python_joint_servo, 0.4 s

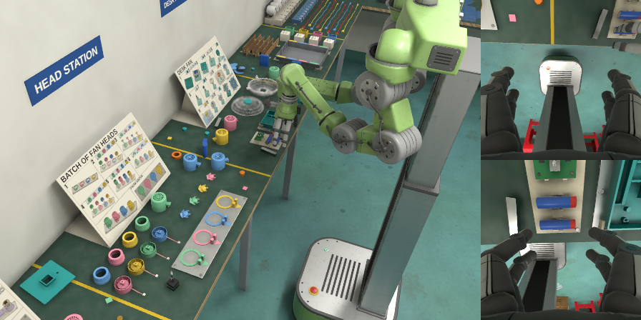R joints -1 -28 74 45 145 109 -123, 452 -192 65, 0 0 -100, -1 -100 0, 78, tips 18 -47 147, 18 47 147, -18 47 147, -18 -47 147. L joints -32 -32 86 58 121 146 -117, 389 5 210, 0 0 -100, 0 -100 0, 126, tips 18 74 147, 18 -74 147, -18 -74 147, -18 74 147. Torso joints 789. Base. Camera 72 1331 1197, 27 -72 -64, -93 -37 3
right.servo_j([-0.019, -0.493, 1.284, 0.777, 2.526, 1.906, -2.155])
right.gripper.move(0.078)
right.move_thumb(0.018, -0.047, 0.147)
right.move_index(0.018, 0.047, 0.147)
right.move_middle(-0.018, 0.047, 0.147)
right.move_ring(-0.018, -0.047, 0.147)
left.servo_j([-0.559, -0.567, 1.500, 1.020, 2.115, 2.553, -2.037])
left.gripper.move(0.126)
left.move_thumb(0.018, 0.074, 0.147)
left.move_index(0.018, -0.074, 0.147)
left.move_middle(-0.018, -0.074, 0.147)
left.move_ring(-0.018, 0.074, 0.147)
torso.move(0.789)
base.move(0.000, 0.000, 0.000)

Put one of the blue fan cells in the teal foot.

right.servo_j([-0.022, -0.488, 1.268, 0.777, 2.533, 1.892, -2.147])
